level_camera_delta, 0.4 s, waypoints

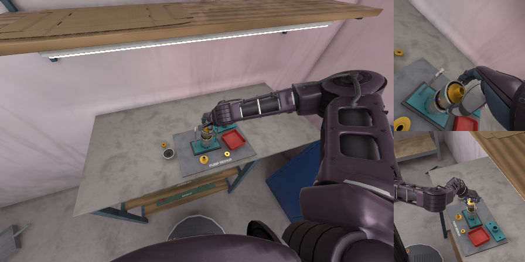R 48 467 384, 0 100 0, -30 0 96, 50, tips 13 7 105, 21 70 105, 5 69 105, -8 33 49, -18 33 44. Base. Head -7 52. Camera 1522, 0 79 62, 100 0 0

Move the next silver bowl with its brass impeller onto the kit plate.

R491429487500500500486t504542487i498477495m499479493r500500500l500501499 B500500500
